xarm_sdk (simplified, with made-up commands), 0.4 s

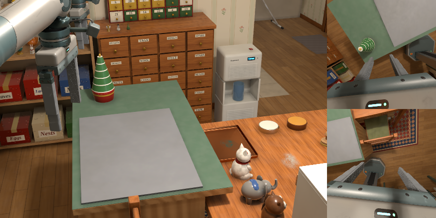R 511 -111 479, 0 0 -100, 0 -100 0, 128. L 249 794 321, 1 -1 -100, 0 -100 1, 60. Base. Camera 874 -953 947, -14 87 -47, 99 14 -3
right.set_servo_cartesian([510.6, -110.9, 479.1, 179.9, 0.1, 0.0])
right.set_gripper_position(850)
left.set_servo_cartesian([249.2, 793.6, 321.5, 179.5, -0.7, 0.0])
left.set_gripper_position(401)
base.move(0.0, 0.0, 0.0)

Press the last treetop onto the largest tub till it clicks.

finish()
